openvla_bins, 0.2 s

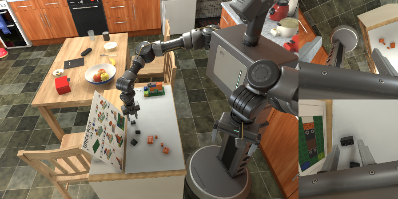R -110 123 1351, 9 71 69, 92 -32 22, 41. L 282 154 697, 8 71 70, -85 -31 42, 110. Base. Camera 1078, -8 -71 -69

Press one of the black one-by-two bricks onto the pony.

127 133 131 128 130 131 95 128 128 128 128 128 128 255 128 128 128
